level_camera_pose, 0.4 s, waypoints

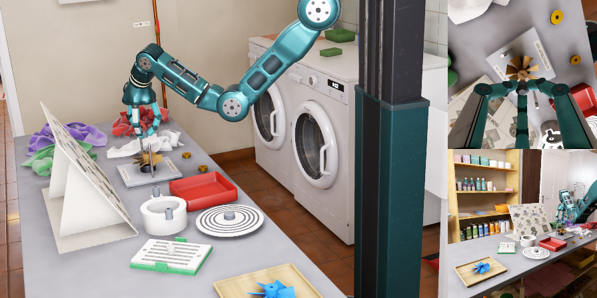R -279 560 1699, 0 100 0, 76 0 -65, 18, tips 0 -17 152, 15 9 151, -15 9 151. Base. Camera 1514, -2 35 94, 100 7 0
R430640675500600500576500435018t500500500i500500500m500500500 B500500500

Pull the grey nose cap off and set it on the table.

R439638677501600500573499432003t500513494i485490491m514491491
